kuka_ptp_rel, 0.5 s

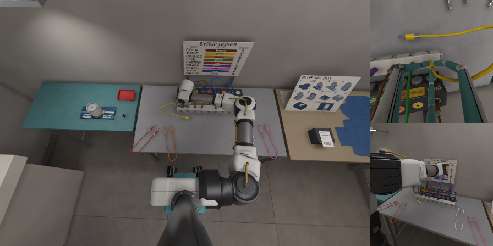R joints 79 19 -105 87 76 -62 20, 623 27 80, 11 14 -98, 60 78 18, 13, tips 0 -12 201, 11 7 201, -12 7 200. Torso joints 519. Base. Head 0 68. Camera 34 -5 1169, 37 0 -93, 0 -100 0

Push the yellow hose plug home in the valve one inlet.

PTP_REL {A1 -1.80, A2 -0.70, A3 -0.43, A4 -2.07, A5 -0.94, A6 1.25, A7 -0.79}
GRIP(33.7)
SET_thumb({thumb_x 0.0, thumb_y 26.8, thumb_z -13.3})
SET_index({index_x -33.5, index_y -20.7, index_z -19.8})
SET_middle({middle_x 31.1, middle_y -18.4, middle_z -19.0})
